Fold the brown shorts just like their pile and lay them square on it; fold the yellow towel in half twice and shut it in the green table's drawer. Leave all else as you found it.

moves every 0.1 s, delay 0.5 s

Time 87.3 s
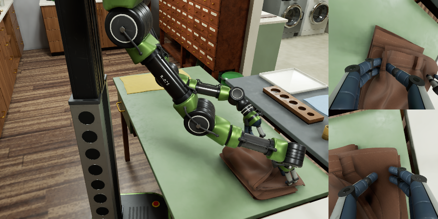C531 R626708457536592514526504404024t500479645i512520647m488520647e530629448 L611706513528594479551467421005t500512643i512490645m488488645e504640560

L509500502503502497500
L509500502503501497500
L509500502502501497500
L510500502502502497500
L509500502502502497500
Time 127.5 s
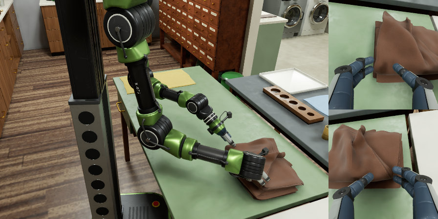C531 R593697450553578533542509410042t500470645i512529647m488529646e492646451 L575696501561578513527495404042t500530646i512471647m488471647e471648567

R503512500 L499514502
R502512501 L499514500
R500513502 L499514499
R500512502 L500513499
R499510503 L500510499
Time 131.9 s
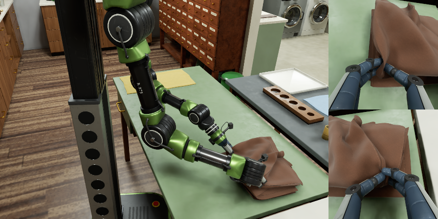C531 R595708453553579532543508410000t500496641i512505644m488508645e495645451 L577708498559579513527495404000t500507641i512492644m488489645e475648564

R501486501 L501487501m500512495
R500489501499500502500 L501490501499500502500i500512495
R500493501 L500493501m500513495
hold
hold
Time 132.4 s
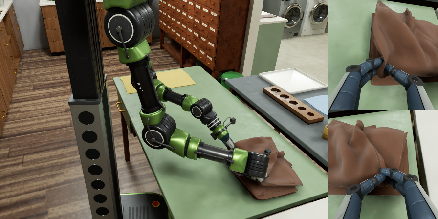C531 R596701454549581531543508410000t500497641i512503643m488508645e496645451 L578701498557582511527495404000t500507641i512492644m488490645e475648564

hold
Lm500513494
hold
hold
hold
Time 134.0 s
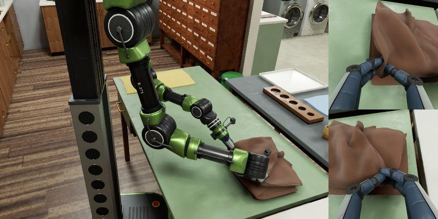C531 R596703453551580531543508410000t500497641i512503643m488508645e496645451 L578703498558581512527495404000t500507642i512492645m488491645e475648564

R499499497499500504500t500483504i500512502m500511502
R499499497499500504500t500493501i500506501m500506501
R499498497499500504500t500493500i500507501m500507500
R499498497499499504500t500498499m500504500
R499498497499499504500t500495500i500507500m500506500
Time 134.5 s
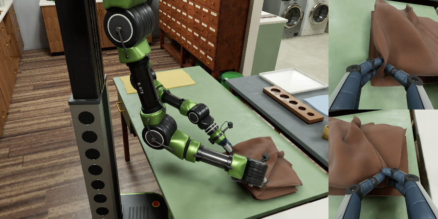C531 R596707452551580532543508410004t500489644i512510645m488511645e497645450 L577707498561579513526495404000t500507642i512492645m488491645e475648564

R499498497499500504500t500497500i500504500m500504500
R499498497499500504500t500495500i500506500m500506500
R499498497499500504500i500504500m500504500
R499498497499499504500t500494500i500506500m500506500
R500498497499499504500t500496500i500503500m500504500
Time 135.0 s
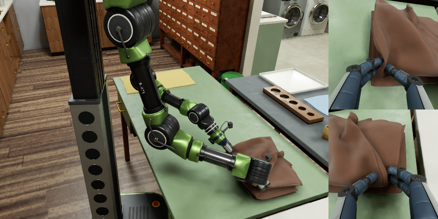C531 R595706450546583531543510410026t500478646i512520647m488520646e499644449 L577707498560579513526496404000t500507642i512492645m488491645e475648564

R500498497499500504500t500494500i500506500m500506500
R499499498499500504500
R499501499499500505500
R499503500499499506500
R500505500499499506500
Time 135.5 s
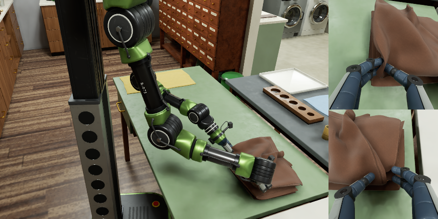C531 R595706448541586530542511410039t500472645i512527647m488527647e501643448 L577707498560579513526496404000t500507642i512492645m488491645e475648564

R500506501499500506500
R500504501499500505500
hold
hold
hold
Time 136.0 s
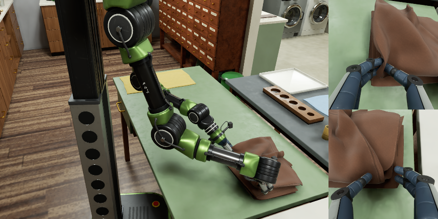C531 R595706447535589529542513410050t500466645i512533647m488533647e505642447 L577707498560579513526496404000t500507642i512492645m488491645e475648564

R499500500
hold
hold
hold
L500500500
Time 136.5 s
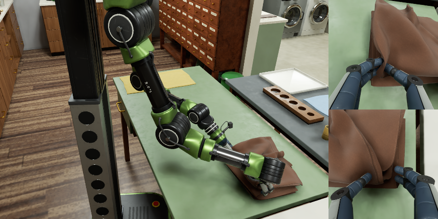C531 R595708447529591529542515410050t500466645i512533647m488533646e508641446 L577707498560579513526496404000t500507642i512492645m488491645e475648564

L501500501
hold
L500500501
hold
Rm500501501
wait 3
R500496502t500498500i500502500m500504500
R502493504499500501500t500496500i500504500m500506500
R503490505498500502500t500495501
R503490505t500496500i500504500
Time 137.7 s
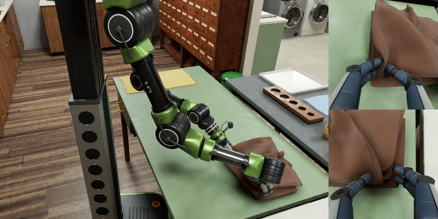C531 R595708447529591528542515410050t500466645i512533647m488533647e508641446 L577707498560579513526496404000t500507642i512492645m488491645e475648564

R504494505499500502500t500497500i500503500
R505500506
R504506505
R501508503i500501500
R499508501
R499506501i500499500
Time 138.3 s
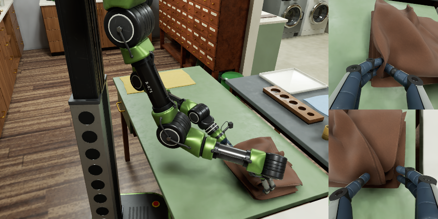C531 R597705449527593527541514410060t500461646i512537647m488538647e509641447 L577707498560579513526496404000t500507642i512492645m488491645e475648564

R499505501t500504500i500497500m500497500
R498504502t500509499i500493499m500494499
R498503503t500516497i500488498m500488498
R497503504t500517496i500487498m500486498
R497502504t500520495i500484497m500482497
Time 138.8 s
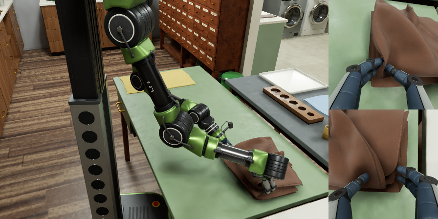C531 R598708450526593527541515410062t500460646i512539647m488538647e511640446 L577707498560579513526496404000t500507642i512492645m488491645e475648564

R497501504t500512498i500489499m500489499
Rt500506500i500494500m500494500
R498500503t500501501m500498501
Rt500498501i500501501m500501501
R498501503t500495502i500504501m500503501
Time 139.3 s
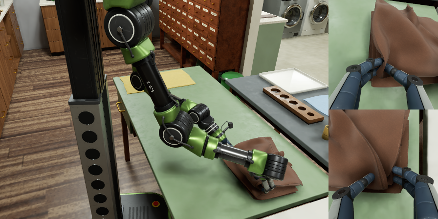C531 R598709450526593527541514410030t500477642i512524645m488524644e510640447 L577707498560579513526496404000t500507642i512492645m488491645e475648564

R498501503t500493503i500506502m500505502
R497501504t500496502i500503501m500503502
R498501504t500497502i500501501m500503502
R498501504t500501501i500497501m500500502
R498502504t500506499i500495499m500496500
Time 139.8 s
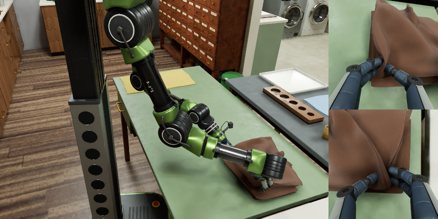C531 R597709451526593527541514410023t500480643i512520645m488520645e510640447 L577707498560579513526496404000t500507642i512492645m488491645e475648564

R498502504t500514495i500489497m500489497
R497502504t500521491i500483494m500482494
R497502504t500519492i500484495
R497501504i500486495m500486495
R498501504t500511496i500490497m500488497
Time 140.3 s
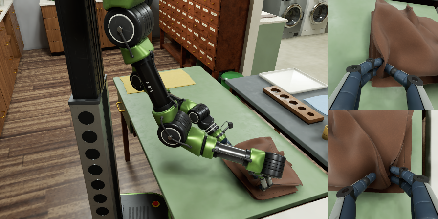C531 R597709452526593526541514410030t500476646i512523647m488523646e509640448 L577707498560579513526496404000t500507642i512492645m488491645e475648564

R498502504
Rt500511496i500491497m500489497
R498502504t500512495i500490497m500489496
R497502504m500488496
R497502505t500512495
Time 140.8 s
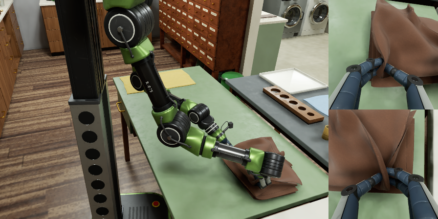C531 R596709453526593527541514410004t500491640i512511643m488512643e508641448 L577707498560579513526496404000t500507642i512492645m488491645e475648564

Ri500489496
R497503505t500512495m500487496
Rt500513494
Rm500486495
R498503504
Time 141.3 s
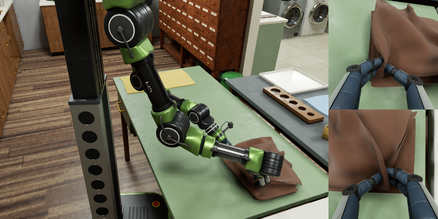C531 R596709454526593527541514410003t500491641i512510644m488512644e508641448 L577707498560579513526496404000t500507642i512492645m488491645e475648564

hold
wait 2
R498501503 L500498501
R498498503501499499500 L500496501
R499495503i500488495 L500493501500499501500
R500491503501500498500 L501491501
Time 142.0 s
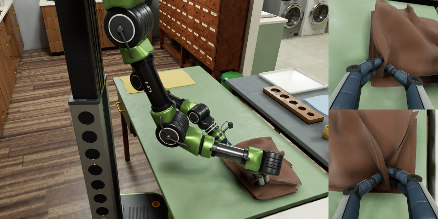C531 R596709455526593526541514410003t500492641i512511644m488513645e508641449 L577707498560579513526496404000t500507642i512492645m488491645e475648564

R500488503501500498500m500486495 L501489501500500501500
R500487502501500498500t500512494 L501489501
R500486501501500498500t500507498i500493498m500492498 L500489502499500501500
R500487501501500498500t500501501i500497500m500497500 L500489502
R500487501501500497500m500497499 L501489502
R500487501t500503500i500496499m500496499 L501489501500500501500
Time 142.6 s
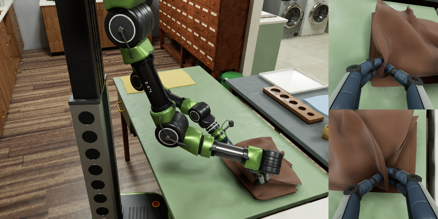C531 R596707455527592527542514410000t500493641i512510644m488510644e507642449 L578705498560579513527496404000t500507642i512492645m488491645e475648564

R500488501501500498500t500504499i500495498 L501491501
R500491501m500495498 L500492500
R500494501i500494498
hold
L499499501
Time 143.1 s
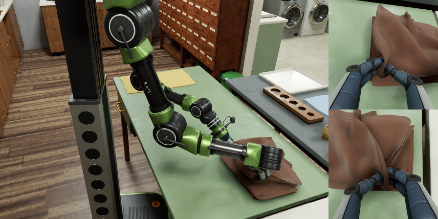C531 R596702456531591529542514410000t500493642i512510645m488509645e505642449 L578700499559580513527496404000t500507642i512492645m488491645e475648564

Rt500504498
hold
hold
hold
hold
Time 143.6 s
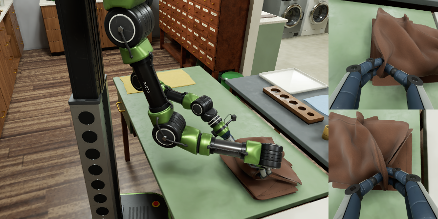C531 R597699456531590529542514411000t500493643i512509646m488509645e504643449 L579698499558581513527496404000t500507642i512492645m488491645e475648564

L498499501
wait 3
R500493501500500498500 L499493500
R501486501 L500487501500500499500
R502477501501500496500 L502478502500500498500
R504471502501500496500 L504471503501500498500
R507467502502500495500 L507467503501500497500
R509465503502501495500 L509466503501500497500
R511465503502501494500 L510467504501500497500
R511466504502500495500 L511467505501500497500
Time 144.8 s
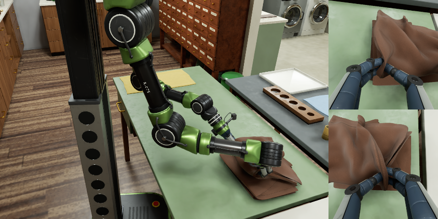C531 R597696456533590529543514411000t500493643i512509646m488509645e504643450 L579696499558580513527496404000t500507642i512492645m488491645e475648564

R512466505502500495500 L512467505501500497500
R513467505502500495500 L513467506501500496500
R514467506502500495500 L514468506
R515468506502500495500 L516469507501500497500
R517469507502500495500 L518470507501500497500
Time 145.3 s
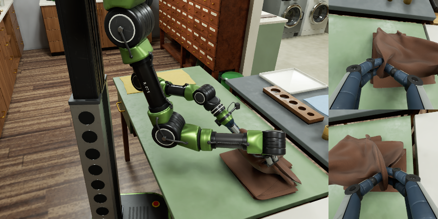C531 R601682457540586531543513410000t500493643i512509646m488508645e504643450 L583682500562578513526496404000t500507642i512493645m488491645e476647563

R519471508502500495500 L519471508502500497500
R521472508502500495500 L520471508501500497500
R522473508502500495500 L521472509501499497500
R522473509502500495500 L522473508501499497500
R522474509501500495500 L523474509501500497500
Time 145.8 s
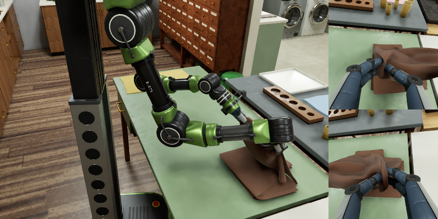C531 R608668459546582534544512411000t500493643i512509646m488508645e508641449 L589669502565575514526496403000t500507641i512492645m488491645e480647561

R523475509501500495500 L524475509501500497500
R524476509502500495500 L524476510501500497500
R525476510502500495500 L525477510502500497500
R525477510502500496500 L525477510502500497500
R525478510502500496500 L526478510501500496500
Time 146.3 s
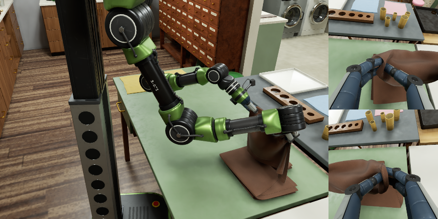C531 R618657462551578536545512411000t500493643i512509646m488508645e515638448 L599657505568572516526497404000t500507641i512492645m488491645e486646558

R526478510502501495500 L526478510
R527480510501501495500 L527480511501500497500
R526481510501500495500 L526481511501500497500
R523484509501500496500 L523485510501500497500
R518488508501500497500 L518489508501500497500i500512494
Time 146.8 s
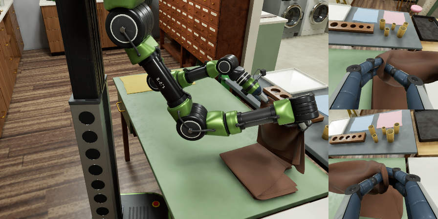C531 R629647466556574538546511412000t500493643i512509646m488508645e524633447 L611647509571569517526498403000t500507641i512492645m488491645e495643555

R510493505501500498500 L510493505
Lt500487494
hold
hold
hold
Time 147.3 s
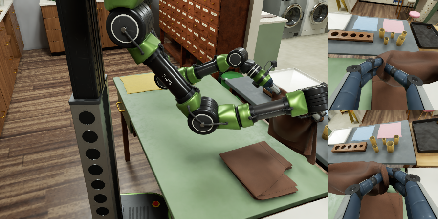C531 R641639470560569539546510412000t500493643i512509646m488508645e533627448 L622639513573565518526498403000t500507641i512492645m488491645e504640553

hold
hold
hold
R498498502
hold
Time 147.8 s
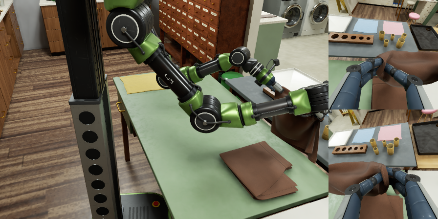C531 R643638470561568540546510412000t500493643i512509646m488508645e535625448 L624638514574564518526498403000t500507642i512492645m488491645e506639553

Lt500486493
hold
hold
hold
hold
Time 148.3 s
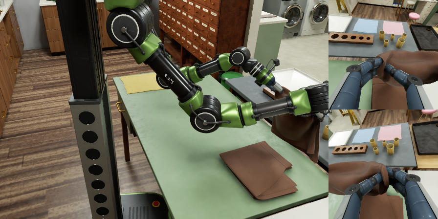C531 R643638471561568540546510412000t500493643i512509646m488508645e535625448 L624638514574564518526498403000t500507642i512492645m488491645e506639553

hold
hold
hold
hold
hold
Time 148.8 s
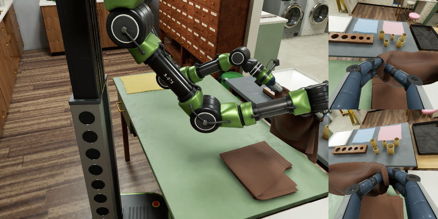C531 R643638471561568540546510412000t500493643i512509646m488508645e535625448 L624638514574564518526498403000t500507642i512492645m488491645e506639553

hold
hold
hold
hold
hold
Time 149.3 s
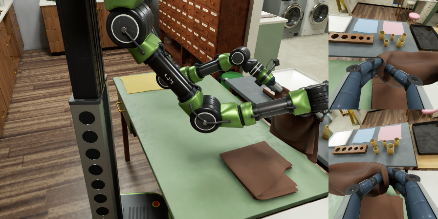C531 R643638471561568540546510412000t500493643i512509646m488508645e535625448 L624638514574564518526498403000t500507642i512492645m488491645e506639553

R502499502 L503499502
R507499503 L507499504
R513500506 L514500506
R517501507 L519502508
R519503508 L522503509
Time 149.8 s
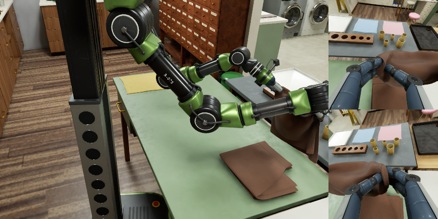C531 R643638471561568540546510412000t500493643i512509646m488508645e535625448 L624638514574564518526498403000t500507642i512492645m488491645e506639553

R519505508 L521505509
R514511506499500501500t500506498i500493497m500494498 L515510507
R508516504t500509496i500491496m500492497 L508516505500500501500
R502520502499500502500t500507498i500492497m500493498 L501520503499500501500
R498522501499500502500t500508496i500491496m500492497 L497522501499500502500
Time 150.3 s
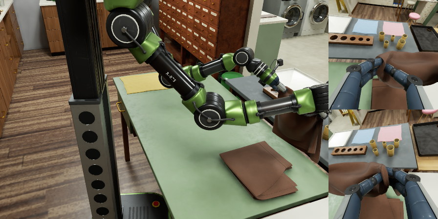C531 R648639472561568540546510412000t500493643i512509646m488508645e538623448 L630639516574564519526498403000t500507642i512492645m488491645e509637553

R495522500499501502500t500507497m500493497 L495523500499500502500
R493523499499501502500t500506498i500493497m500495498 L494524499499500502500
R490522498499500503500t500505498i500494497 L491522498499500502500
R487520497498500504500 L487520497499500502500
R484518496498500504500 L484518496499500502500
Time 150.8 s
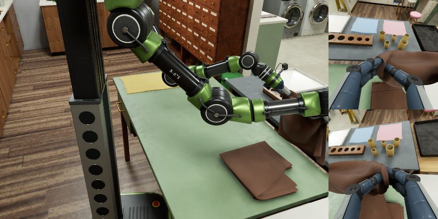C531 R653646474560570540546511412000t500494643i512509646m488508645e542618449 L635645518573565518526498403000t500507642i512492645m488491645e512636553

R482516495498500503500 L482517495499500502500
R481515494499500503500 L481516495499500502500
R481515494499500503500 L480516495499500502500
R481515495499500503500 L481515495499500502500
R481516495499500503500 L481515495499500502500
